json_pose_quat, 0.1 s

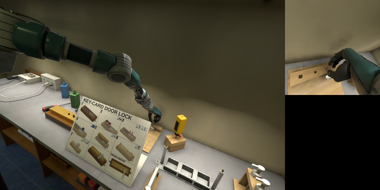R 603 -504 71, 0 -1 -100, 71 -71 0, 12, tips 15 33 124, 24 60 125, 6 61 125, -9 41 66, -21 39 59. Base. Camera -179 -702 637, 84 33 -42, 41 -91 11
{"arm": {"position": [0.603, -0.504, 0.071], "rotation": [0.004, 0.924, 0.383, -0.002], "gripper": 0.012, "thumb": [0.015, 0.033, 0.124], "index": [0.024, 0.060, 0.125], "middle": [0.006, 0.061, 0.125], "ring": [-0.009, 0.041, 0.066], "little": [-0.021, 0.039, 0.059]}, "base": [0.000, 0.000, 0.000]}

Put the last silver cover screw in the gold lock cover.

{"arm": {"position": [0.605, -0.504, 0.066], "rotation": [0.006, 0.927, 0.376, 0.001], "gripper": 0.013, "middle": [0.006, 0.060, 0.125]}}
